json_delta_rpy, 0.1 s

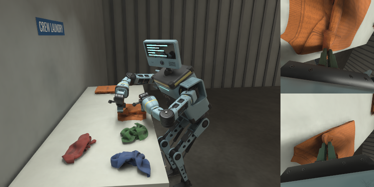R 540 -109 857, -20 -60 -77, -25 -73 63, 7. L 355 -44 859, -21 -60 -77, -26 -72 64, 6. Base. Camera 964 1383 1489, -36 -88 -29, -92 38 -2

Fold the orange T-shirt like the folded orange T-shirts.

{"right": {"position": {"x": 0.2, "y": 1.9, "z": -5.1}, "rotation": {"roll": -1.1, "pitch": 0.4, "yaw": -0.2}, "grip": 0.04}, "left": {"position": {"x": 0.1, "y": 1.5, "z": -5.0}, "rotation": {"roll": -1.2, "pitch": 0.2, "yaw": 0.0}, "grip": 0.06}}
